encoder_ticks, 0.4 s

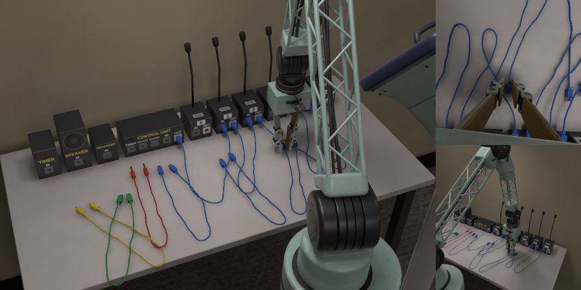R joints 106 38 126 -1 16 -10, -139 -583 24, 0 0 -100, 100 -9 0, 21. Torso joints 52. Base. Camera 625 729 1317, -28 -70 -65, -93 37 0
3255,2482,3482,2040,2229,1935,21,52,0,0,2048

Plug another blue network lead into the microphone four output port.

3255,2482,3483,2040,2228,1934,0,52,0,0,2048
